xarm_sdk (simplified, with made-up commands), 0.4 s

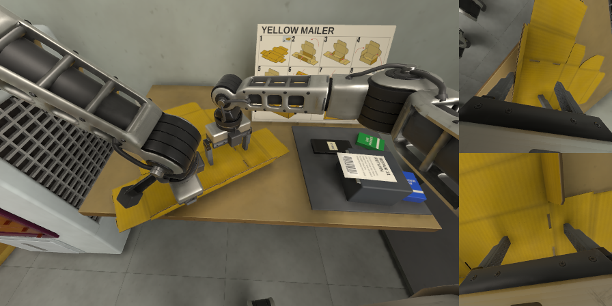R 479 -43 15, 1 0 -100, 40 -92 0, 109. L 349 76 80, 32 13 -94, 86 37 35, 81. Base. Head -6 50. Camera 113 -9 450, 64 -7 -76, -11 -99 0
right.set_servo_cartesian([478.9, -43.3, 14.7, 179.9, -0.8, 23.3])
right.set_gripper_position(844)
left.set_servo_cartesian([349.1, 75.6, 79.7, 159.5, 0.2, 113.3])
left.set_gripper_position(626)
base.move(0.0, 0.0, 0.0)
head.move(-6.1, 50.0)

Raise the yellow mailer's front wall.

right.set_servo_cartesian([475.9, -44.6, -6.3, 178.8, 0.1, 23.6])
right.set_gripper_position(850)
left.set_servo_cartesian([389.5, 92.0, 63.7, 159.9, 0.3, 113.2])
left.set_gripper_position(389)
